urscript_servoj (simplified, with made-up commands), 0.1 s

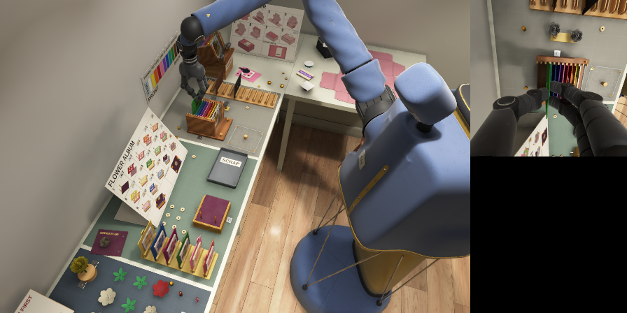R joints -37 138 25 95 -65 36 -32, 760 -504 187, -5 2 -100, -94 33 5, 0, tips 0 -10 175, 15 9 177, -15 9 177. Torso joints 547. Base. Camera 626 655 1204, -2 -62 -78, -100 3 1
servoj([-0.6507, 2.4121, 0.4352, 1.6633, -1.1260, 0.6358, -0.5554])
rq_move(255)
set_thumb([0.000, -0.010, 0.175])
set_index([0.015, 0.009, 0.177])
set_middle([-0.015, 0.009, 0.177])
set_torso([0.547])
set_base([0.000, 0.000, 0.0000])

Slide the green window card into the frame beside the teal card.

servoj([-0.6921, 2.3995, 0.4345, 1.6880, -1.0847, 0.5785, -0.5220])
set_thumb([0.000, 0.005, 0.168])
set_index([0.015, -0.002, 0.173])
set_middle([-0.015, -0.002, 0.173])
set_base([0.000, 0.000, -0.0004])
